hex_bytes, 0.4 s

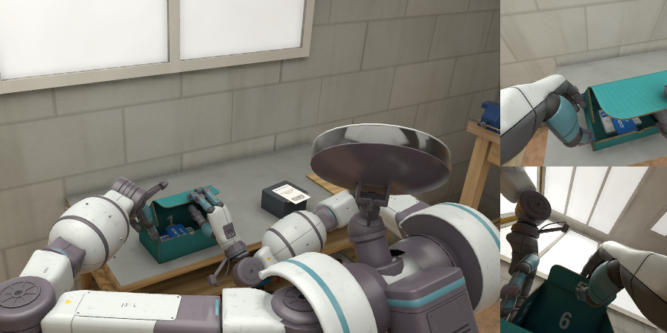R -121 783 1313, -69 -9 71, 5 -100 -7, 23, tips 21 37 153, 28 82 155, 6 80 155. L -251 868 1297, 34 91 24, 62 -3 -78, 53, tips 21 -21 153, 30 -94 154, 6 -94 154. Base. Camera 1784, 2 45 89, 100 -5 0

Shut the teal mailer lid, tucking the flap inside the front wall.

82C91473BB757568A68D07FF75580081685A80F7F78A1800800800800800800800BA683376B7F28068547F17FF8277F4800800800
